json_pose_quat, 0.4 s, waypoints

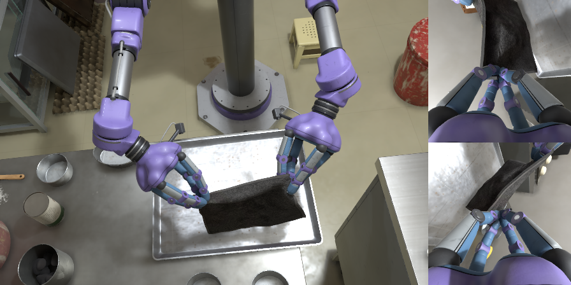R 887 -290 203, 56 58 -59, 80 -19 57, 0, tips 0 -10 179, 9 -1 181, 0 9 181, -12 5 180. L 911 -67 216, 65 -59 -47, -67 -16 -73, 0, tips 0 9 181, 13 3 181, -1 -10 184, -9 0 183. Camera 1230 -235 1094, -48 1 -88, 20 97 -10
{"right": {"position": [0.887, -0.290, 0.203], "rotation": [0.007, -0.626, -0.636, -0.451], "gripper": 0.000, "thumb": [0.000, -0.010, 0.179], "index": [0.009, -0.001, 0.181], "middle": [0.000, 0.009, 0.181], "ring": [-0.012, 0.005, 0.180]}, "left": {"position": [0.911, -0.067, 0.216], "rotation": [0.059, -0.564, 0.647, -0.510], "gripper": 0.000, "thumb": [0.000, 0.009, 0.181], "index": [0.013, 0.003, 0.181], "middle": [-0.001, -0.010, 0.184], "ring": [-0.009, 0.000, 0.183]}}

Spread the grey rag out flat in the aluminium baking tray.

{"right": {"position": [0.901, -0.293, 0.207], "rotation": [-0.006, -0.638, -0.614, -0.464], "thumb": [0.000, 0.013, 0.163], "index": [-0.028, 0.000, 0.153], "middle": [0.000, -0.027, 0.153], "ring": [0.025, 0.000, 0.153]}, "left": {"position": [0.928, -0.070, 0.221], "rotation": [0.085, -0.590, 0.606, -0.526], "thumb": [0.000, -0.020, 0.161], "index": [-0.026, 0.000, 0.152], "middle": [0.000, 0.036, 0.152], "ring": [0.036, 0.000, 0.153]}}
